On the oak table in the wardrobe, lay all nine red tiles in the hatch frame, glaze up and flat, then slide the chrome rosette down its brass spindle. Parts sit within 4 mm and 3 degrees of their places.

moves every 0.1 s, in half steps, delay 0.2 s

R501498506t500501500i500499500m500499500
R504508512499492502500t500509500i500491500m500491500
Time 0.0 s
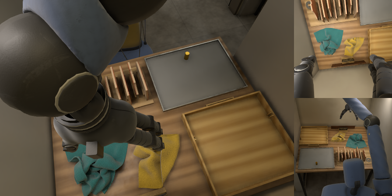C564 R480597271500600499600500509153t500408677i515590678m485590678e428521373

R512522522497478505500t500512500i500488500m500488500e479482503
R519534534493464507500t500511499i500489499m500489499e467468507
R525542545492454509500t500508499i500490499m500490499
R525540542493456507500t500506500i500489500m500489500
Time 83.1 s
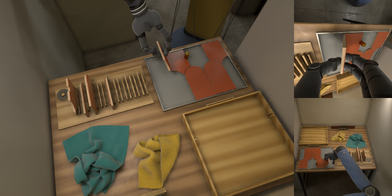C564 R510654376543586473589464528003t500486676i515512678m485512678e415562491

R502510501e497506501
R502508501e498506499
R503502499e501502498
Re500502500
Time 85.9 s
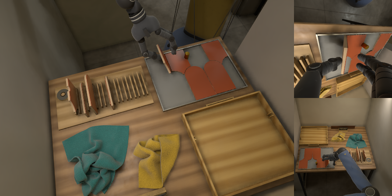C564 R509659376547585474587461529044t500486676i515553678m485553679e414565492

R477520495503500485500
R478522493503500485500
R480522494504500486500
R484520495504500486500
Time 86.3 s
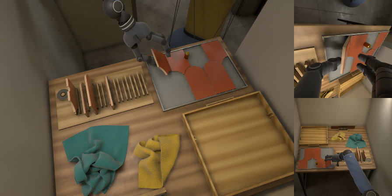C564 R503663374556580477582450527045t500486676i515554678m485554678e412573494

R484516495504500486500
R471510490
R457506489
R468502491e501498498
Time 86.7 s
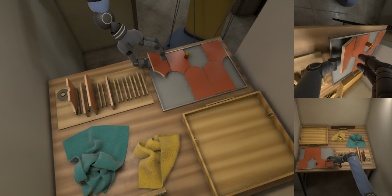C564 R499668373564574480576440525045t500486676i515554678m485554678e410580495

Re502498497
R509496501
R517498506500500500500m500501500
R516498505
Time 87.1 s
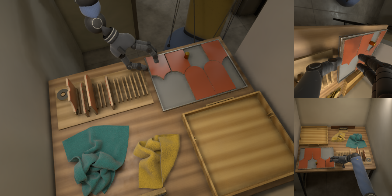C564 R492669371565573480576440525045t500486676i515554678m485554678e410580495

R512498503
R512496503
R512496503
R509498504
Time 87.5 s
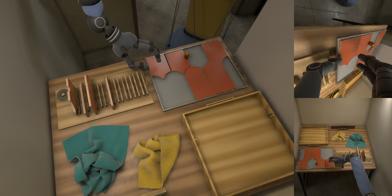C564 R495669372565573480575439525045t500486676i515554678m485554678e410580496

hold
R500498500
R498496499
hold
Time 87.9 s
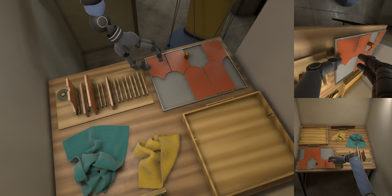C564 R497669372565573480575439525045t500486676i515554678m485554678e410580496

hold
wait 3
R498490499t500494501i500492500m500492500
R494480498i500488500m500489500
R493464496499500502500i500488500m500488500
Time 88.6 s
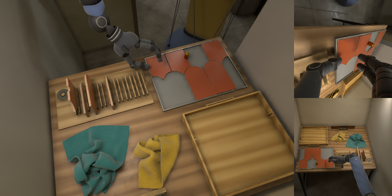C564 R496669372565573480575439525045t500486676i515554678m485554678e410580496

R490450489498500506500t500498500i500488500m500488500e504466498
R473438473497502512500i500488500m500488500e512446489
R455436456495502518500i500488500m500487500
R439450443492500526500i500487500m500487500
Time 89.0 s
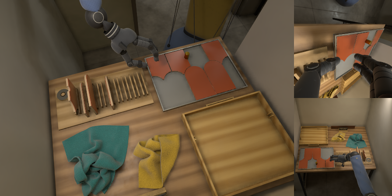C564 R494662371564574480576441526038t500481677i515541678m485541679e411576496

R432470436492500531500i500487500m500487500
R427484433491502532500t500501500i500496500m500496500e537448455
R425492432491504532500t500506498i500497499m500497499e538454453
R427496433491504532500t500500499i500496500m500495500e539464451
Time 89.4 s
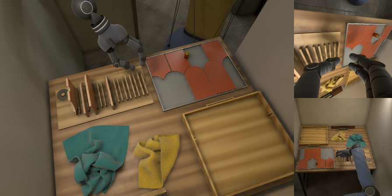C564 R481652359551583475585456528023t500480677i515526679m485526679e416563490

R432502436491502532500t500503499i500496499m500495499e537472455
R441510447493502529500t500507497i500492497m500492497
R454512458495502523500t500498501i500497500m500498500
R468512472495502516500
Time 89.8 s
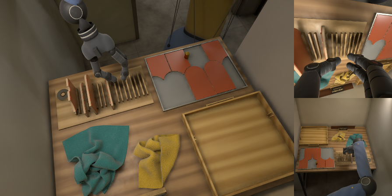C564 R464652344531590469593478529016t500483676i515521678m485520678e424554480

R482510484496502509500
R492504495498502506500
hold
hold
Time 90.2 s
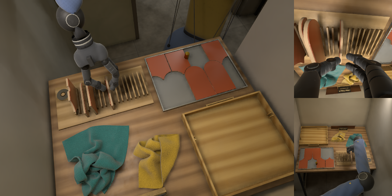C564 R456655337521592466595489529015t500481677i515518678m485518678e428553475

R503498499
hold
hold
hold
